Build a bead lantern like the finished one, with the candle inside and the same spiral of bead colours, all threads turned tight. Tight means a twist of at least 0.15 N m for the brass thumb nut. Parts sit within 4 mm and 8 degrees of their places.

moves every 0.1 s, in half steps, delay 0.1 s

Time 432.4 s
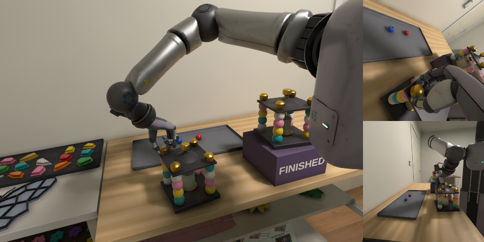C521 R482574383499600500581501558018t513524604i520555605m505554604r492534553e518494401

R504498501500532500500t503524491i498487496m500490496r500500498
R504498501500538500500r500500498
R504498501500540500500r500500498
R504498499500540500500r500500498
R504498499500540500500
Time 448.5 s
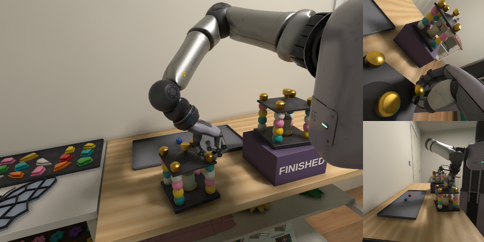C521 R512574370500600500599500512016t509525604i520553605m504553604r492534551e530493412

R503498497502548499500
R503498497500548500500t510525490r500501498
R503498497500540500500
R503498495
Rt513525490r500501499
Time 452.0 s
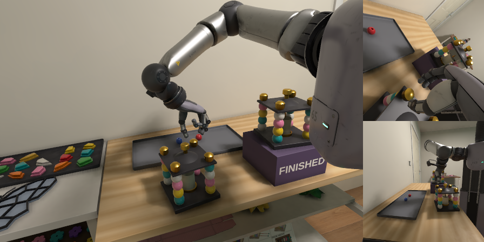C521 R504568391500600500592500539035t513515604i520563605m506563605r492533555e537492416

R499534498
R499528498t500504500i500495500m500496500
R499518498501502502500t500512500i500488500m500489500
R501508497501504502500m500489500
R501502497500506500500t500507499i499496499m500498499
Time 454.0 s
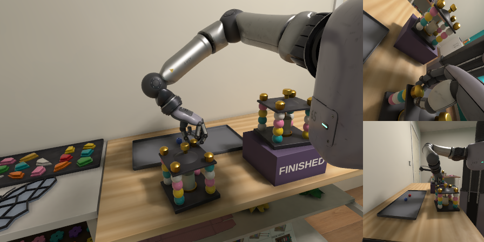C521 R504574392500600501598500478015t506525603i521552605m505553604r492535548e540496418

hold
R503498497500494500500t508513496i498494498m500495498
R504498499500480500500t499500500i500499500m500499500r500499501
R504498499500440500500t500499500i500501500m500502500
R503498497500400500500t500498500i500503500m500503500e476490485
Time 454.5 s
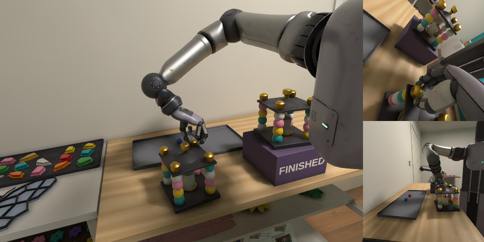C521 R504574392500600500599500489018t505522604i521553605m505553604r492535548e539496418

R501498497500370500500t501498500i500504500m500505500
R501498497500366500500t502493500i500508500m500508500r500500502
R499498498500400500500t505492500i500508500m500507501r500500504
R499498498502444499500t505495500r500499505
Rr500500504
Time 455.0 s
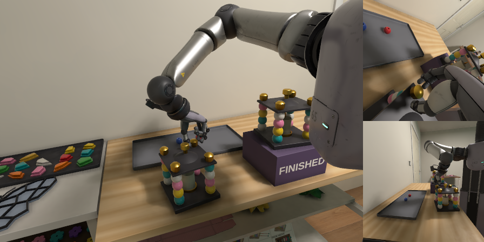C521 R504574392499600500579500561034t510515604i521562605m505562605r492534552e535493415

Rt502501500i499501500r500500503
Rr500500502
R501498497
Rt501508500i500492500m500492500r500500501
R501498497500504500500t501511500i500489500m500489500
Rt501511500i500490500
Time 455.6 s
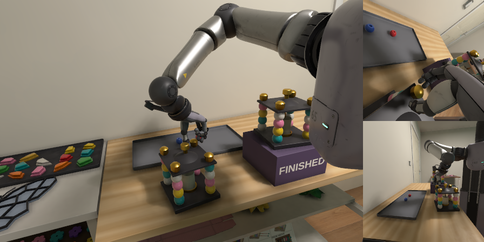C521 R504574392500600501578500563027t512519604i520559605m505559605r492534555e535493415

R499498498500506500500t501503500i500500499m500499499
R501498497500510500500t502512496i499498498m500498497r500500498
R501500497500516500500t503521492i499493497m500493496
R502500499500524500500t503523491i499491497m500492496r500500497
R502498499500534500500t503524491i499488497m500490496
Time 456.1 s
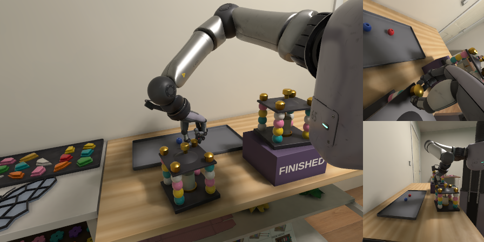C521 R504574391500600500582500557017t512524604i520555604m505553604r492534554e535493415

R504498501500540500500i498488497r500500498
R504498499500544500500r500500498
R504498499500546500500r500500498
R503498497500548500500t507524491i498490497r500500498
R503498497500548500500
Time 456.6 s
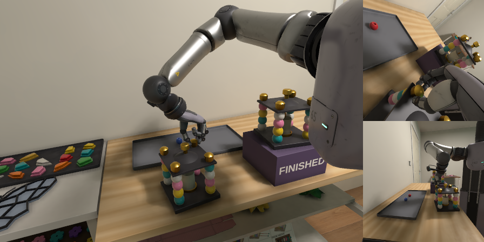C521 R504574392500600500595500532016t508524603i520553604m505553604r492534551e536494416

R503498497500548500500t510524491r500500498
R503498497500540500500
R501498497500526500500
R502498499t512523491r500501499
hold
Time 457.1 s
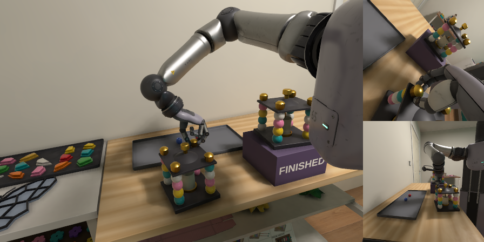C521 R504574391500600500600500507015t507525603i520553605m505552603r492534548e537495417

hold
R502498499500500500500t513523491i497489496m499492497r500501499
hold
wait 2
R503498501500494500500t512520492i498490496m500495498
R503498501502480499500t505509498i499496499m500498500
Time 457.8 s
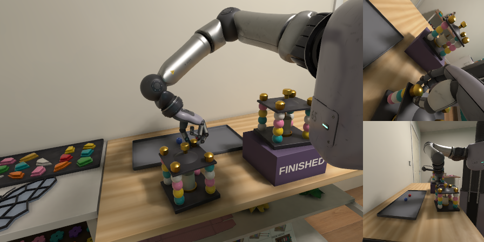C521 R504574391500600500600500507014t508525603i519554605m504551603r492536547e537495417

R503498503502442499500t500499500i500501500m500501500
R503498503500400500500t500498500i500502500m500502500
R501498502500370500500t500498500i500503500m500504500
R500498500500364500500t500498500i500504500m500504500
R501498497502400499500t501494500i500506500m500509501r500499503
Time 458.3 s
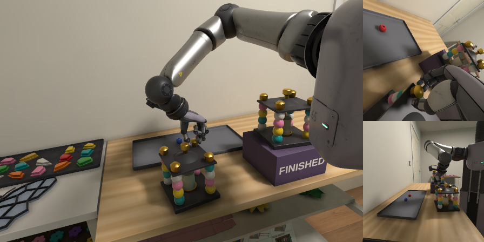C521 R504574392500600500576500565022t508521604i519557605m504554604r492536547e535492415

R501498496500444500500t503493500m501508501r500499504
R501498496500478500500t503495500i500504500m501506501r500500505
Rt503498501r500499505
Rr500499504
Rr500499503
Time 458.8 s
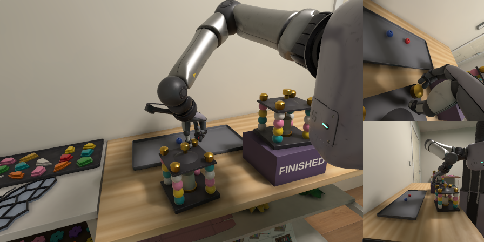C521 R504574392500600500557500582035t512515604i519563605m505562605r492534554e536491415

Rt501509500i500493500m500492500
R499498498500504500500t501513500i500489501m500489501
Rm500490500
R500500500500506500500t500508498i500498499m500498499
R502500499500510500500t502516494i499495497m500496497r500500498
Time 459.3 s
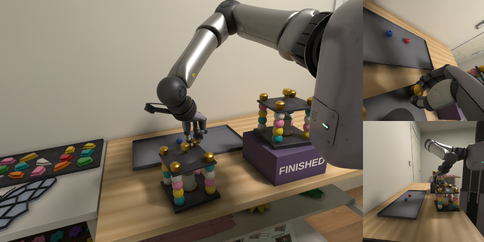C521 R504573391500600500559500581019t512523605i520555606m505553606r492534555e536491414

R502500499500516500500t503525490i499490496m500492495
R502498499502524499500t503525490m500491496r500500497
R502498499502534499500t504525490i499488496m499490496
R502498499502540499500r500500498
R502498499500544500500m499489496r500500498
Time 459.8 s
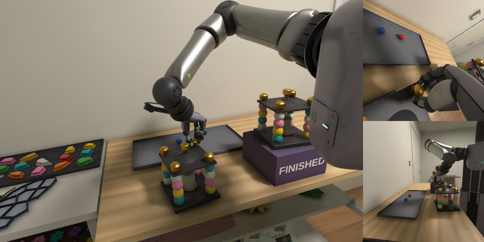C521 R504574391500600500572500569016t510525604i521554605m504553604r492534552e535491414

R502498499500546500500t506525490m500490496r500500498
R503498501500548500500
R503498501500548500500t509525490r500500498e507514508
R502498499500548500500
R502498499502540499500
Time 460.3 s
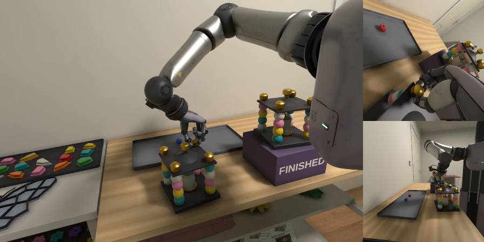C521 R504574391500600500590500543014t507526603i521553604m505552604r492534549e535493415

R502498499502526499500t513525490i497490497r500501498
hold
R502498499501506502500t515525490
hold
Rt516526489i497489496r499501500
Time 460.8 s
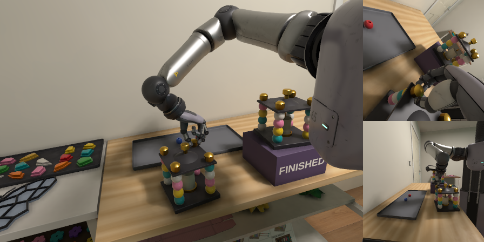C521 R504574391500600500594500533014t506526603i521553605m505552604r492535547e536494415

R502494499t513520493i498492497m500493497r500501500
R502482499t505507499i499497499m500498499
R502468499t500499500i500501500m500501500r501499500
R502456499r500499500
R502452499
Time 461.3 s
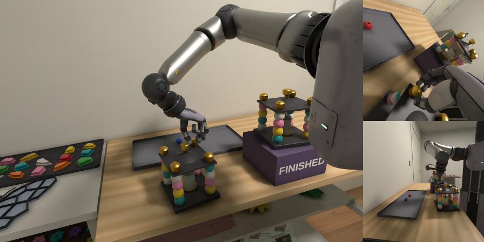C521 R504570392499600500595500533015t506525604i521554605m505553604r492535547e537493416

R501466497t502499500i500499500r500499502
Rt504499501i499500501r500499505
Rt505499501m500501501r500500506
Rt504500501r500499505
Rt503500500r500500504
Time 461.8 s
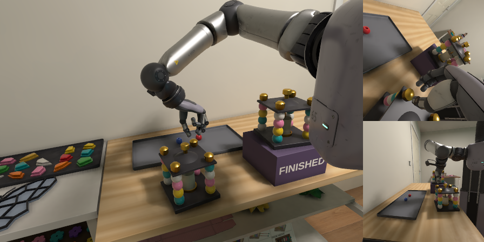C521 R504566392499600500595500532017t510524604i520554605m505554605r492534553e538491416

Rt502500500
R501498497500496500500t501492500i500508500m500508500
R501498497500488500500t501491500i500509500m500509500
R501496497500478500500
R501496497500468500500
R499496498499460498500
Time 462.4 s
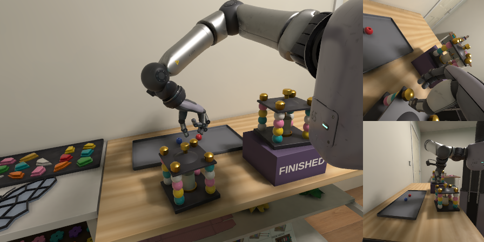C521 R504566392500600500593500537033t513517604i520562606m505562605r492534555e538491416

R499496498499458498500
R499496498500456500500
R501496497500456500500
R501496497500456500500
R501496497500456500500
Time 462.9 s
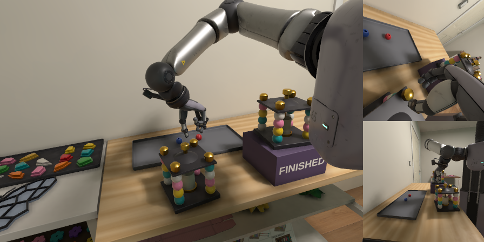C521 R504565392500600500576500565035t513516604i520563606m505563605r492534555e538489415

R499496498500460500500
R499496498500468500500
R499496498500478500500
hold
hold
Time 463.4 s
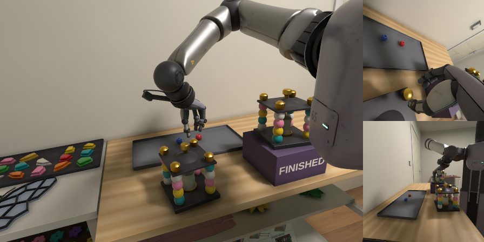C521 R504565392500600500559500581035t513516604i520563606m505563605r492534555e539488415

R501498497
hold
hold
R502514499
R502528499
R502536499e488520502
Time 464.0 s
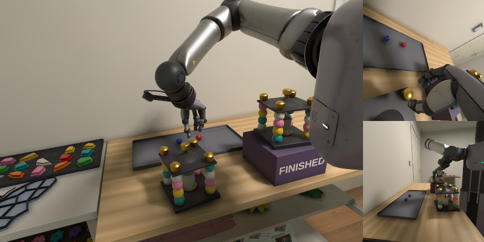C521 R504567392500600500558500582035t513516604i520563606m505563605r492534555e539489415

R502538499
R501534497
R499528498t500504500i500495500m500496500
R499518498t500512500i500488500m500488500
R499508498501504502500t500506499i500496499m500497499
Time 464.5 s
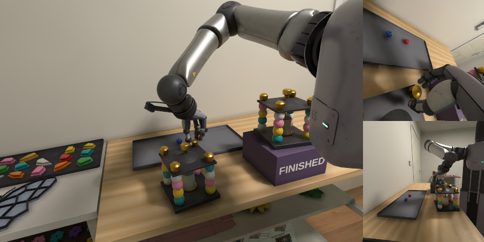C521 R504573392500600500558500582027t513519604i520558606m505559605r492534555e536492415

Rt500501500i500497500m500498500
R501500497500508500500t500501500i500498500m500499500
R502500499500512500500t501512497i499492498m500492498r500500499
R501500497500518500500t502522493i498488496m500488496r500500497
R501498497500528500500t503526490i498486495m500488495
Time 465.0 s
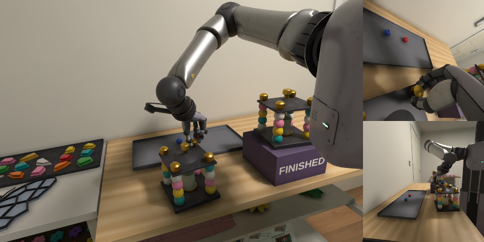C521 R504574392500600500563500578017t512523604i520553605m505552604r492534554e536492415

R501498497500538500500m500491496
R502498499500544500500t503518494i499490497m500494497r500500498
R502498499500546500500t504517495i498491498r500500498
R501498497500546500500t506520494i498490497m499492497r500500498
R501498497500546500500t508523492i498489496m499490496r500500498
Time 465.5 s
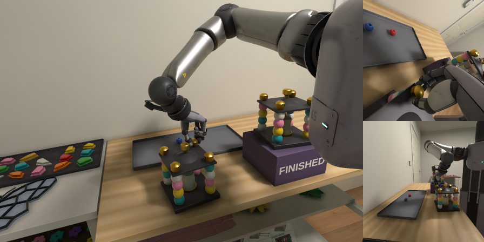C521 R504574392500600500582500557016t508523604i520552605m505553604r492534551e536493415

R501498497500546500500t509525490i498488495m499489495r500500498
R502498499500544500500t510525491m500490496r500500498
R502498499500532500500t512525491r500501498
hold
Rt515525490
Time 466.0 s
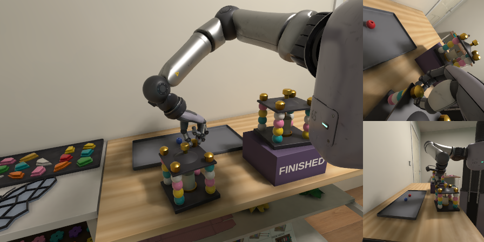C521 R504574392500600500594500534014t506525603i521551605m506552604r492535548e536494416

hold
Rt516524491r499501499
hold
R502498499500500500500t509512497i498494498m499495498
R502498499500496500500t499500500i500499500m500499500r501499501
R502498499500492500500t500499500i500501500m500502500r501499501
R501498497500490500500t500498500i500503500m501503500
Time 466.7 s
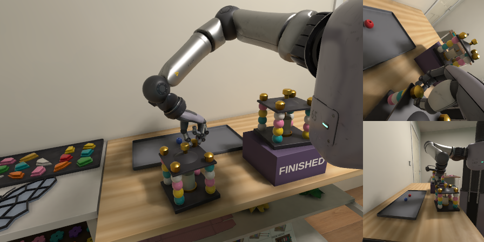C521 R504574392500600499594500535017t504522604i522552605m505552604r492535548e536494416

R499486498502490499500t501501500i500501500m500501500
R499466498t501499500i500502500m500502500
R501438502500492500500t504490500i500510500m500510500r500499503
R501412510500488500500t507484500i499517500m500516500r500499505
R501400523501478502500t506487501m500514501e542446501
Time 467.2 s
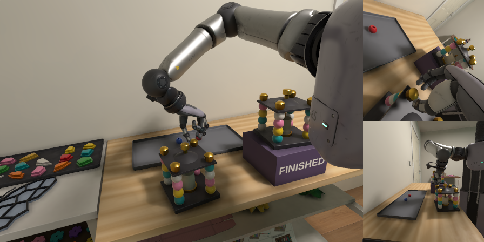C521 R504566393500600500591500541035t508514604i521562605m506562604r492534550e539491416

R500404538500470500500t504493501r500500504e545436496
R500416551500462500500t502499500i499503500r500500503e548436493
R500430563502460499500e550442492
R500444576502458499500e555450494
R500456589502460499500r500500501e556460496
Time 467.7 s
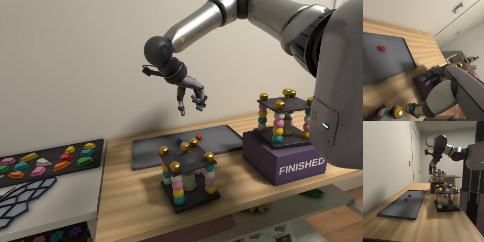C521 R504549403500600500578500562049t512508604i520570605m506570605r492534555e549479415

R500468589502466499500e552480504
R499478580502478499500
R498488558500488500500
R498494532
hold
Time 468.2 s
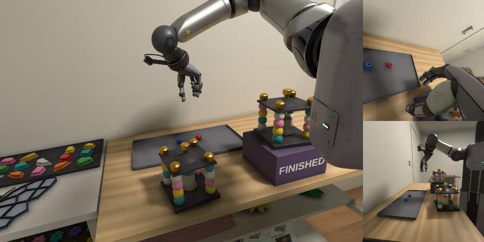C521 R504545418500600500568500574049t512508604i520570605m506570605r492534555e556477416

hold
hold
hold
hold
hold
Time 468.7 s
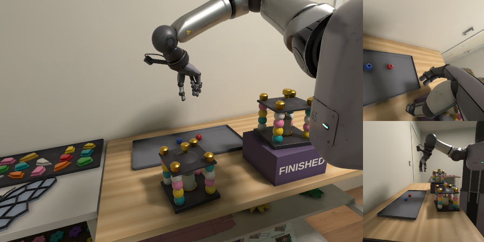C521 R504545419500600500567500574049t512508604i520570605m506570605r492534555e557477417

hold
hold
hold
hold
hold
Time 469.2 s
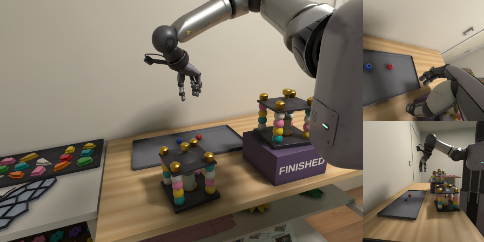C521 R504545419500600500567500574049t512508604i520570605m506570605r492534555e557477417

done
